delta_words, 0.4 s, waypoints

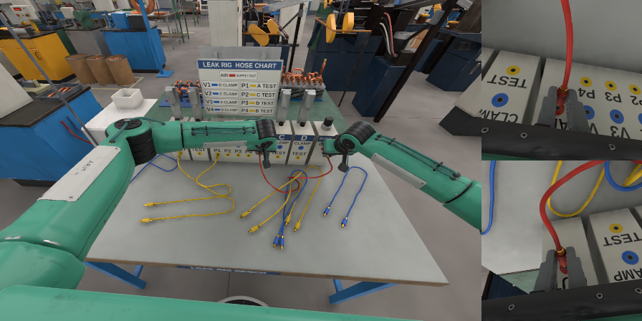R 370 519 548, 4 86 51, -100 0 6, 14. L 83 521 567, 3 87 50, -100 0 7, 14. Base. Camera 1461, 0 71 70, 100 0 0

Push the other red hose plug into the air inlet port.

R left 1 down 1 away 4 tipaway 0 close 6 L right 1 away 4 close 14 B500500500
